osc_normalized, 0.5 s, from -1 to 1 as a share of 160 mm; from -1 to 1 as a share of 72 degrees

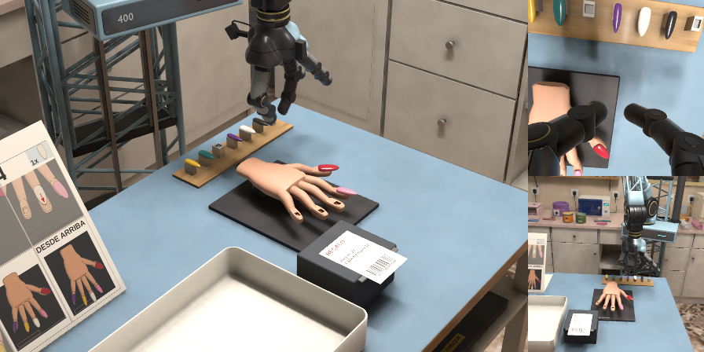R 573 57 950, 0 2 -100, -36 93 2, 17, tips 0 -22 176, 30 122 159, 0 19 178, -30 125 157. Camera 1779 -735 1751, -71 45 -55, 54 84 -2

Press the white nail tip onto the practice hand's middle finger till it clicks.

[-0.624, -0.015, -0.247, -0.003, 0.001, -0.047, 0.77, 0.000, 0.000, 0.000, 0.000, 0.000, 0.000, 0.000, 0.000, 0.000, 0.000, 0.000, 0.000]
